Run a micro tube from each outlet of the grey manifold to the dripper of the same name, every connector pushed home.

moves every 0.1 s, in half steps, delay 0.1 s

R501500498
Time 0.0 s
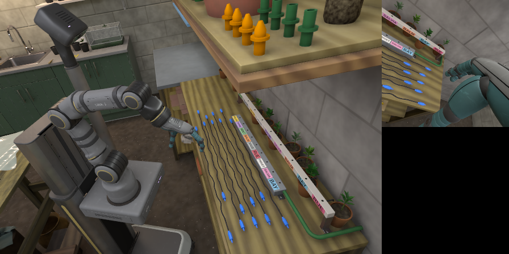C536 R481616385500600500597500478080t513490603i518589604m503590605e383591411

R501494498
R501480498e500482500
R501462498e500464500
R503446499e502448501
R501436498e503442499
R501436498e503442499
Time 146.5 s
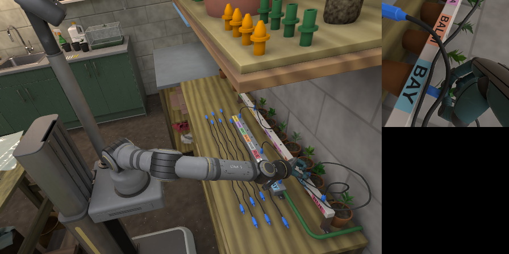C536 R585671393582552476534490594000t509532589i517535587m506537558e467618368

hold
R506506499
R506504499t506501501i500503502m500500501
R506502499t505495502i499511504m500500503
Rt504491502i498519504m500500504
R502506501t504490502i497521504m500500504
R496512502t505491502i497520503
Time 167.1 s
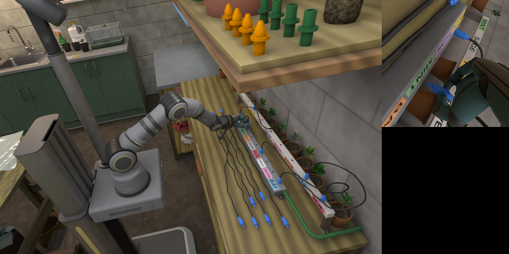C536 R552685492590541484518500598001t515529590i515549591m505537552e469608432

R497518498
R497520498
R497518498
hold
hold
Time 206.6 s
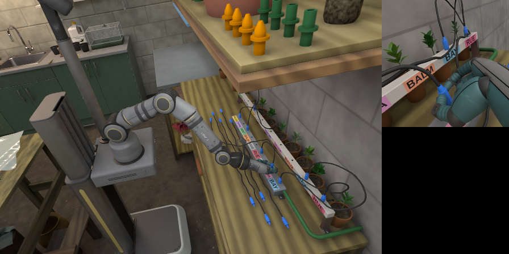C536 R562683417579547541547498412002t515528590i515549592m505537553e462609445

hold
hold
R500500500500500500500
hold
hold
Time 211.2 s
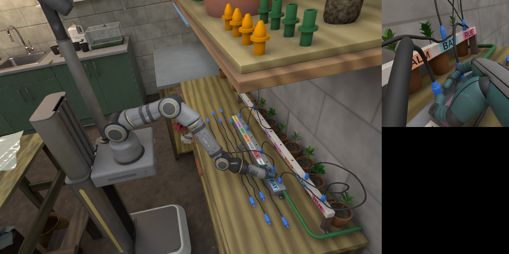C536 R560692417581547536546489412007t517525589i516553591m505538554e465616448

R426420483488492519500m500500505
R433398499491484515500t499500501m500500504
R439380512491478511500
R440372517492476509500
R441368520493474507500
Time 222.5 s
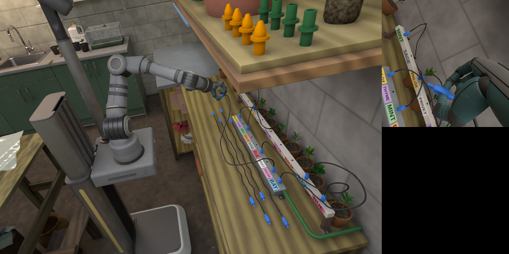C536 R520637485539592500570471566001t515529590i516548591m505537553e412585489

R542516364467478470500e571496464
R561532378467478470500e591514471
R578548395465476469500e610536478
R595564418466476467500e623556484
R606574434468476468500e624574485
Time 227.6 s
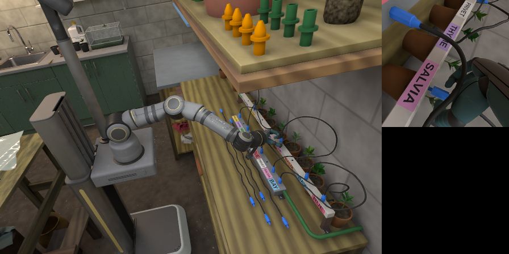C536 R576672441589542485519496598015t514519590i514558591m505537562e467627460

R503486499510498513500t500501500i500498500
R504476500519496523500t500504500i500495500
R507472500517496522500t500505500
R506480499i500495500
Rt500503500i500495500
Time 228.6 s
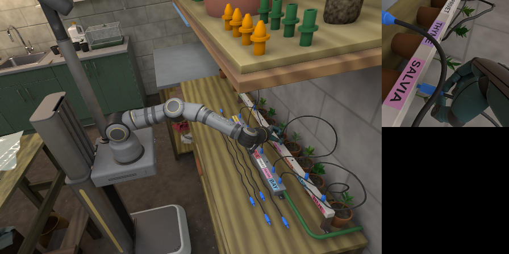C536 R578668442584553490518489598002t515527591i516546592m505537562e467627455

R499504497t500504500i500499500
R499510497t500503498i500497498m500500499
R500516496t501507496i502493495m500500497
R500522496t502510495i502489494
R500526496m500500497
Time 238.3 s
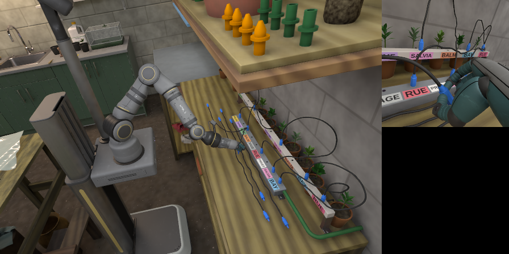C536 R533679443556577531570477432001t514529589i515548591m506538552e444596481

R569514552541524478500
R567516555540524480500
R565518559542524481500
R562518559542524481500
R556520558537522483500e511564535
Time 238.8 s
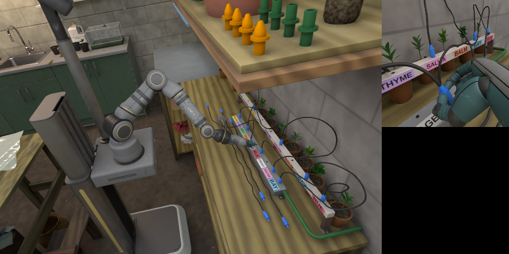C536 R548681454572557540555489417001t514529589i515548591m506538552e448605484

R546520554530518486500e507560535
R531514538521512489500e503544525
R515508521e502524513
Re500508504
hold
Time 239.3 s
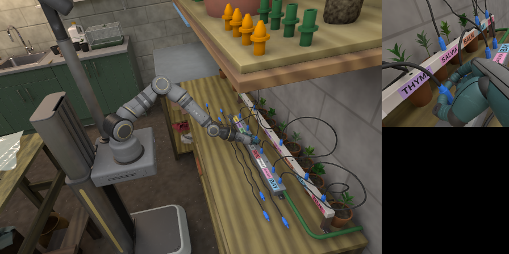C536 R555684463580544541546500411001t514529589i515548591m506538552e450615489

hold
hold
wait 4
R502500497
hold
hold
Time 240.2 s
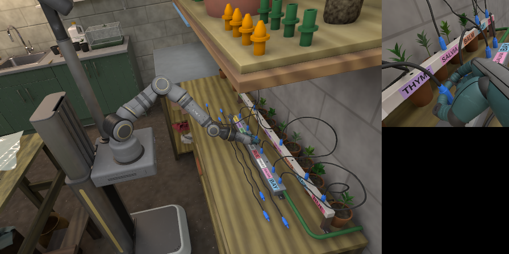C536 R556684463580544541545500411001t514529589i515548591m506538552e450615489

hold
R505506503499500494500
R509514508498498492500
R509514508498498492500
hold
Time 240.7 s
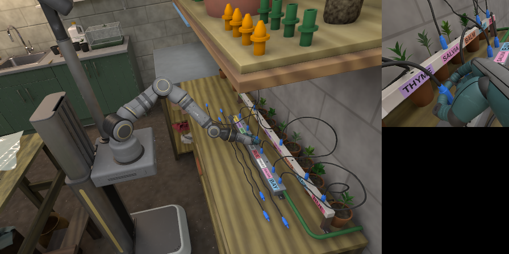C536 R557685463581542541546498411001t514529589i515548591m506538552e451617490

hold
hold
hold
R501504498503500499500
R501510498
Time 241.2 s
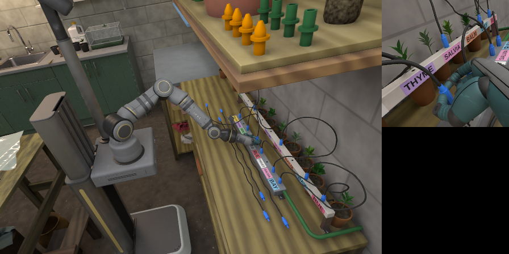C536 R557686464582541541546497411001t514529589i515548591m506538552e451619490

R501514498
R498514499502502501500
R497512498
R495510497
R496508495
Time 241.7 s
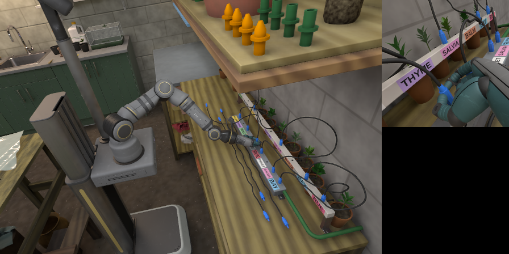C536 R557688464582540541546498411001t514529589i515548591m506538552e452621490

R494510494
R496512495
R496516495
R497516498
hold
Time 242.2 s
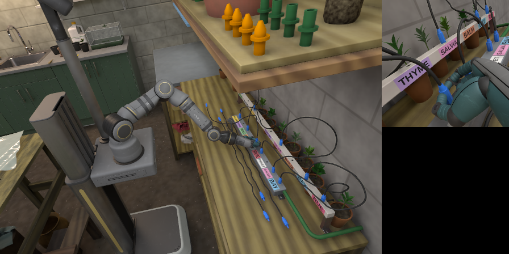C536 R556689463582540541546498411001t515529589i516549591m506538552e452621490

hold
hold
R499508497t501511494i502487492
R499504497t500503499i500496499
R499502497t500499500i499500500
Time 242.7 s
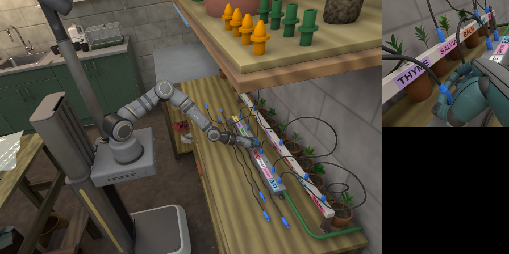C536 R556689463582540541546498411001t516529589i516549591m506538552e452621490

R499498497t500499500i500501500
R496498495499500502500t500499500i500502500
R492498490496500502500t499498500i500502500
Rt499494501i499507499m500499502
Rt499493501m500499506
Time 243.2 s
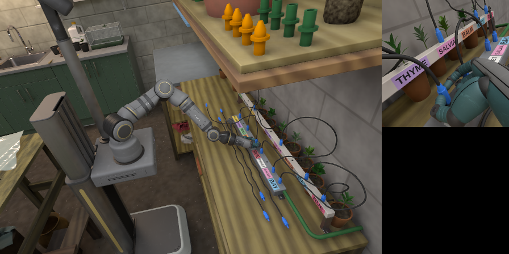C536 R555689463581542540545498411006t515526590i515552592m506538552e452621490

Rt499496501i499504500m500499507
Rt499500500m500499506
Rm500500504
Rm500500503
R500496500497500501500t500503500i500497500
R502486501486502508500t501505500i501495500
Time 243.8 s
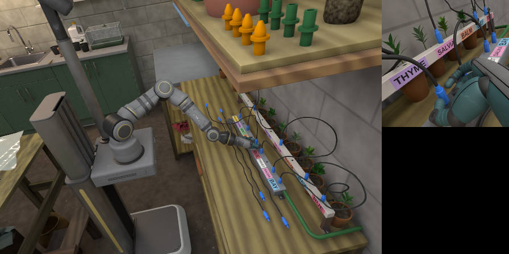C536 R555689462581542540545497411012t514522590i514557592m506536561e452620490

R503474502476502516500i501495500
R505472503477502514500t500503500i500495500
R506478501485502509500t500502500i500495500
Ri501495500
Rt500502500i501495500
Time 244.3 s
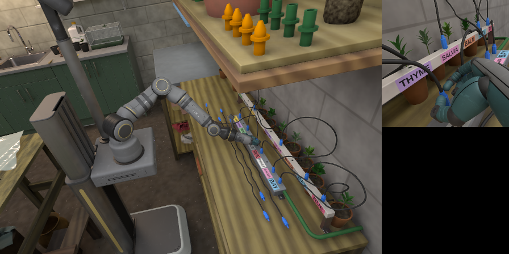C536 R556686462578552534545490411004t515527591i515550592m506536562e449619492

Rt500502500i501495500
Rt500504500i500495500
Rt500500499i500499499
Rt500505498i500495497m500500499
R501506498t501509496i502492495m500500498
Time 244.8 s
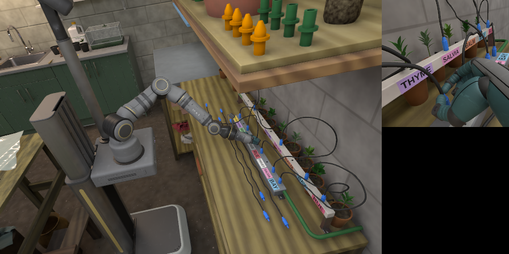C536 R556685463578553533545489411000t515528591i516545593m506536562e448619493

R501510498t501511495i502490494m500500497
R501516498
R501522498m500500497
R501528498
R500532500m500500497
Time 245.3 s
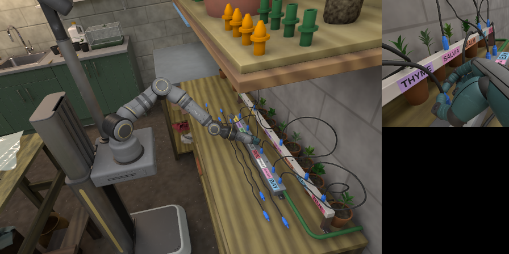C536 R556686463579552533545489411000t516529590i517544592m506536559e449620493

R500532500
R498532499m500500497
hold
hold
Rm500501498
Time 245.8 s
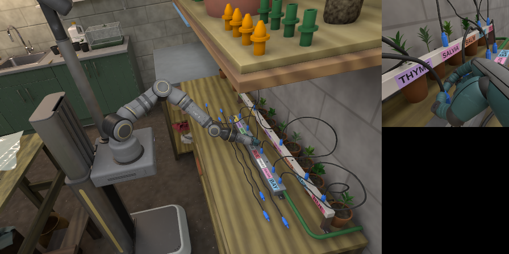C536 R556688463579552533545489411000t517530589i517545591m506536555e449622493

hold
hold
R499506497t499507497i501492495m500500501e498502503
R498494496t498502499i500499498m500499504
R499490494t498495501i499508500m500500505
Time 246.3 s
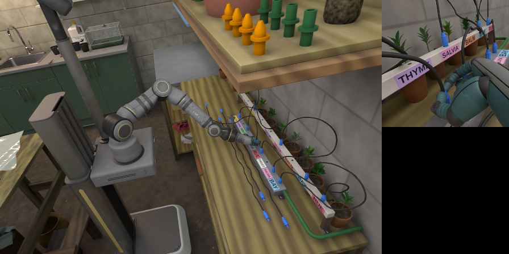C536 R556688463578552533545489411000t517530589i516545591m506537553e449622493

Rt497493501i498510500m500500505
R496494495t498492502i498510501m499500505
R490494494t499495501i499505501m499500505
R479492489t500499500
R465486481499500502500
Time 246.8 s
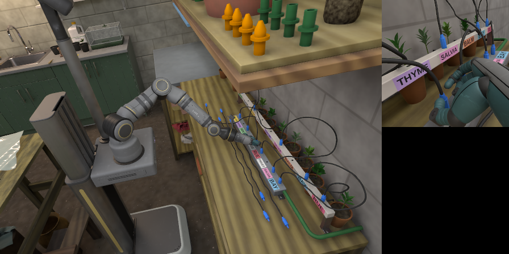C536 R555687462578553533545489411011t514522591i514556592m505536561e449620493

R447470472495500511500
R430450469491498518500
R424422482488492519500
R428400498491484515500
R432384512493478512500e415374448
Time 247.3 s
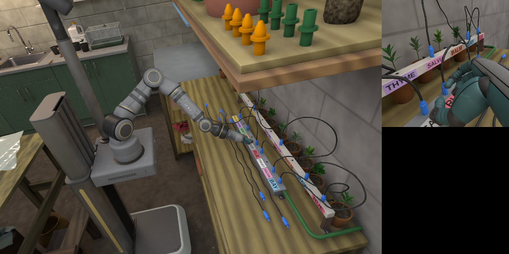C536 R543678458573560532547489413010t515523590i514556592m505537562e443606491

R435374519493474507500e404378434
R434372523493474507500
R434372527494474506500
R437384541494474506500
R439398554495474509500
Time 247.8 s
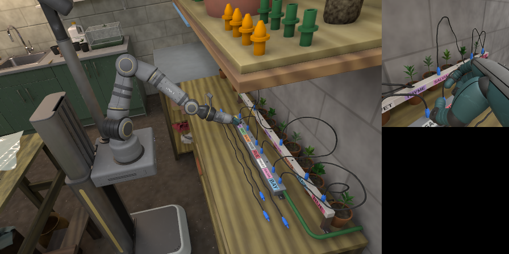C536 R530652463564566540562487423010t515523590i514556592m505537562e424582479

R443420578495474509500
R447438601495474509500
R455460623495474509500
R462474634494474506500
R468486640494472506500
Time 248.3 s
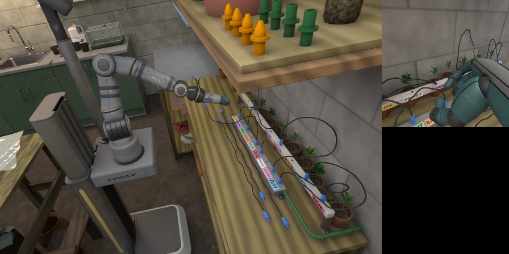C536 R519639481552571548575488435010t515523590i514556592m505537562e405575472

R469494643494472506500
R470498644496472507500
R470500644496472507500
R471500642493472507500
R471500642493474507500
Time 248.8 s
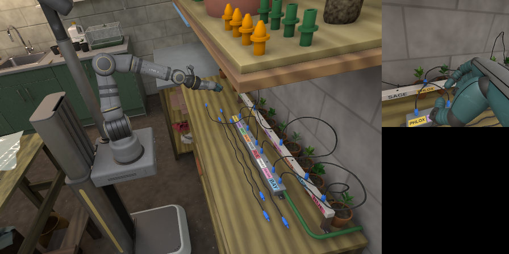C536 R513638510539575554586490451010t515523590i514556592m505537562e400578478

R471500642493474507500
R471502642496474507500
R471514639496472507500
R469532634494472506500
R473560620494472506500
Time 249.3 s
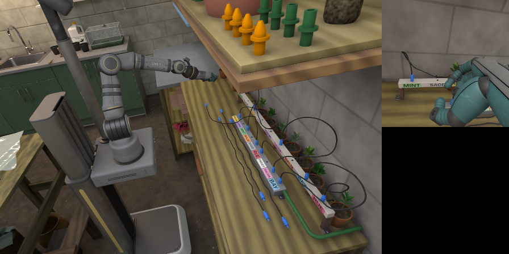C536 R507639539526579556594492468010t515523590i514556592m505537562e402582485

R475586602494472506500
R481610577495474509500
R484626556495474509500
R488636542496474507500
R489640533496474507500
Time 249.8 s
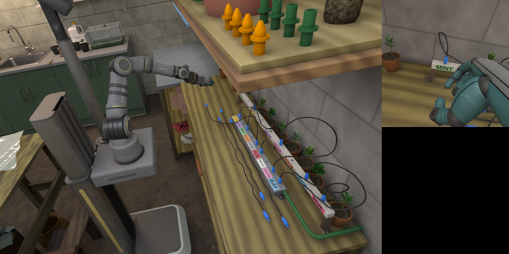C536 R502658558512582555599495486010t515523590i514556592m505537562e410588493

R489636529496474507500
R490630527496474507500
R491612523497478505500
R493592519497484505500
R495560511498490503500
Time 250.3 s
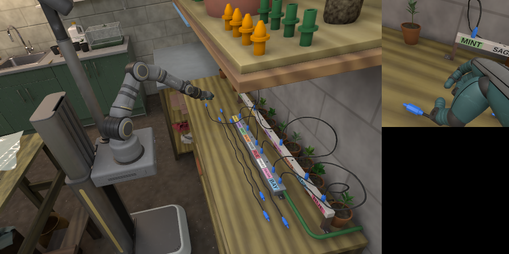C536 R500684564499585553600499503010t515523590i514556592m505537562e426597496

R497532505
hold
hold
hold
R499514516500502500500
R499526532500504500500
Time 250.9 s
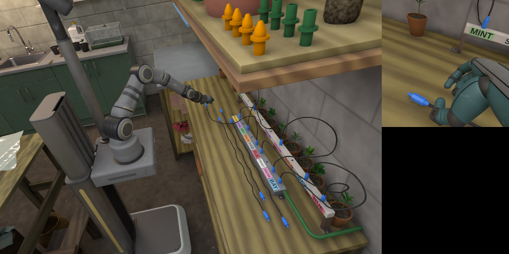C536 R499690565496585553600500506010t515523590i514556592m505537562e430601497

R498542546500506500500
R496548545501508498500
R497548531
R497540517
R499526506
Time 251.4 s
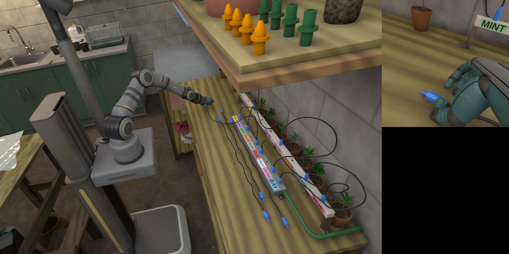C536 R499698572499585553600500502010t515523590i514556592m505537562e427610505

hold
hold
hold
hold
hold
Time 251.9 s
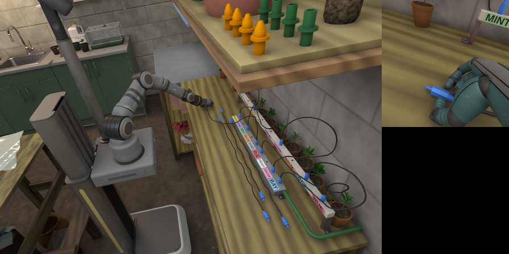C536 R499701573499585553600500502010t515523590i514556592m505537562e426614506

hold
hold
Rt500501500i500498499
R501498498499500502500t500505500i500494499
hold
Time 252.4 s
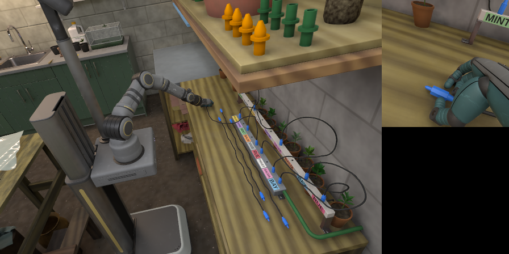C536 R499701573499585553600500502010t515523590i514556592m505537562e426614506

Ri501495500
Rt500497500i501495500
Ri500497500
Rt501505497i501494497m500500499
R500496500500498500500t501514493i502489492m501500497
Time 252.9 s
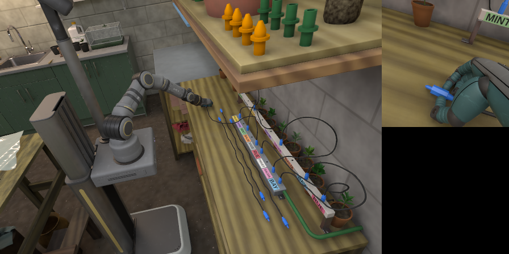C536 R499701573499585552600500502005t515525590i515549592m505537562e426613506

R501480498497498498500t502519490i503484489
R503460499494496494500m500500497
R508438495484490488500t503519490i502483488m500500497
R512424491475484483500i503482488
R520418486468480476500t502517491i503483489m500500497
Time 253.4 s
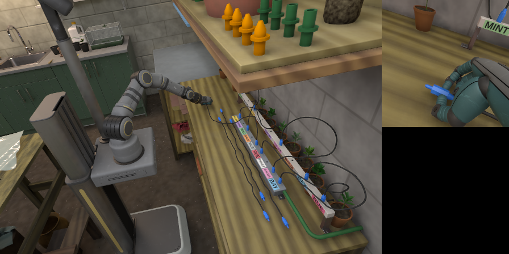C536 R499696573500587550600498504002t515528590i516548591m505537558e425611506

R528416482465478474500t502513493i503487492
R532420478463476473500m500500497
R537422474463476473500e501470484
R540424473465476474500t501513493m500500498e504472482
R542426470465478474500e506474483
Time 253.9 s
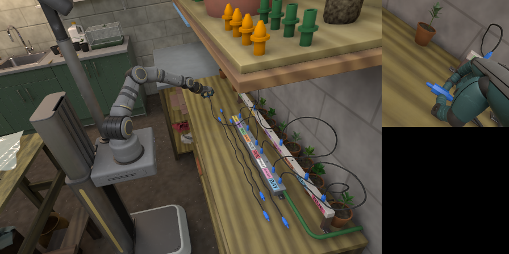C536 R504681569509595528596484522001t515528590i515548591m505537554e421605504

R542428470465478474500
R542428470463478473500m500501499
R542428470463478473500
R542428470463476473500
R544432466463476473500
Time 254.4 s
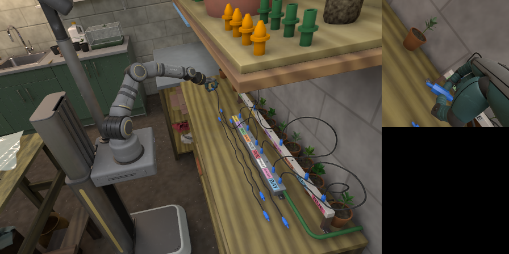C536 R513667563524597506588475542002t515528590i515548591m505538553e422600500

R547436465463476473500
R553446460463478473500
R557458457465478474500
R562476453465478474500
R564494453465476474500
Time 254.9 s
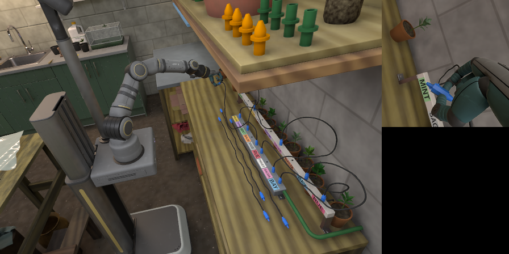C536 R523655555542590487574474562002t515528590i515548591m505538553e425597497

R565516451463476473500
R563530454463476473500
R566538458463476473500
R568540462465478474500
R572540467465476474500
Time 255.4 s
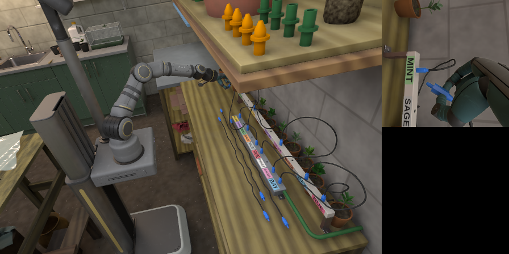C536 R536657546561575474558480579002t515528590i515548591m505538553e430601497

R574538471465476474500t501514493i503486491
R577536474465476474500t501515492i503485490
R577534477466478472500t501516491
R573530481468480476500t502517491i504484489
R566526484473482479500t502518489i503482487
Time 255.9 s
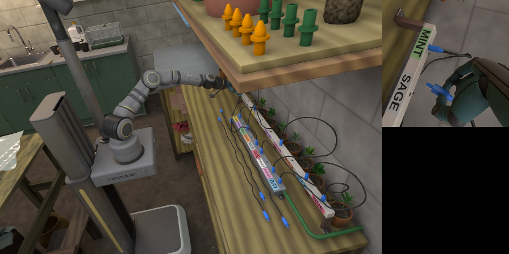C536 R552664540577556469542492590002t515528590i516548591m505538553e438612499

R547516489i504482487
hold
hold
hold
hold
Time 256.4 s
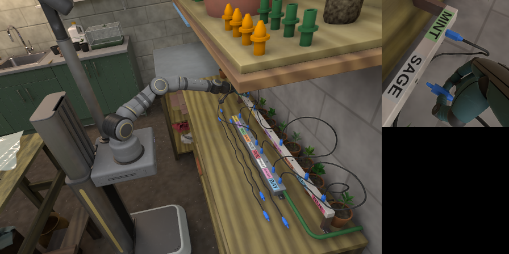C536 R561667538584545469535500594002t515528590i515548591m505538553e444621498

hold
hold
hold
hold
hold
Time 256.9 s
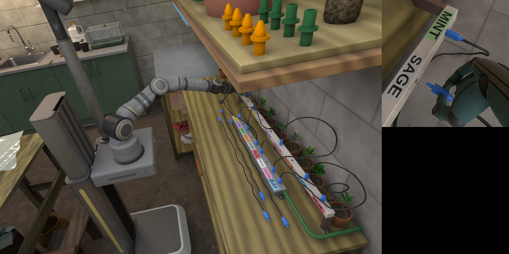C536 R561667538584544469535500594002t515528590i515548591m505538553e444621498

hold
hold
R501508494498500496500
R502514492495498492500
R501518494495498492500
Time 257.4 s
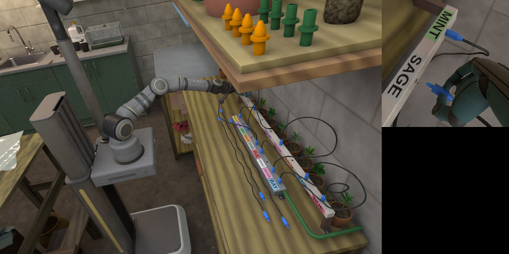C536 R561667538584544469535500594002t515528590i515548591m505538553e444621498

R500514496
R499514497499500497500
R499514497
R498518499
R498520499
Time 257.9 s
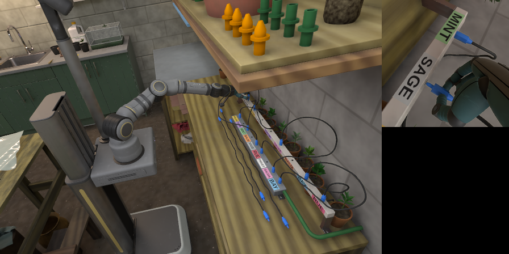C536 R561670537586541469534501594002t515528590i515548591m505538553e442626501

R498518499
hold
hold
hold
R501512494505500503500
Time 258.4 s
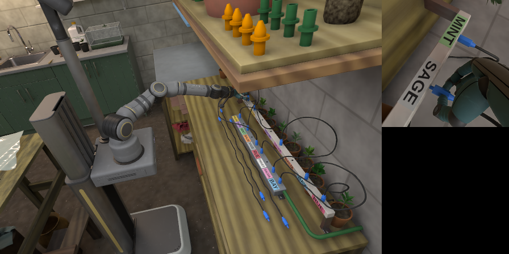C536 R560672537586540469534500594002t513529590i515548592m505538553e442628502

R502516492509500508500t505522486i506479482
R504520490513500510500t505522485i506478481
R504522490513500510500
R504526490510500506500
R504528490
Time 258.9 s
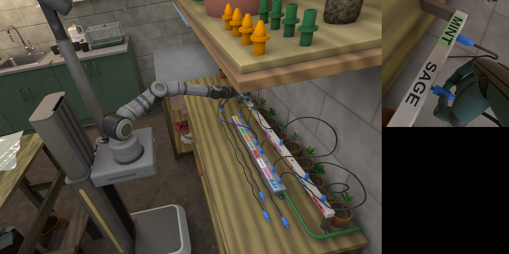C536 R560673537585545472533496594001t512529589i515548592m505538553e443627500

R502528492503502502500
R502528492
hold
hold
hold
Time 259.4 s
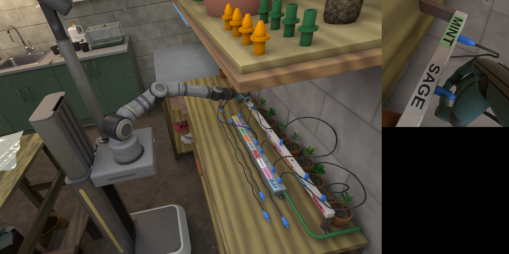C536 R560674537584547473534492594001t511530589i515549592m505538553e443628501

R503512495t505517490i504482488
R502502497t502506497i502493496
Rt500499500i500500501
R501502498500500500500t500498500i500501500
R498502499t500498500i499502500
R493500500t500498500i499502499
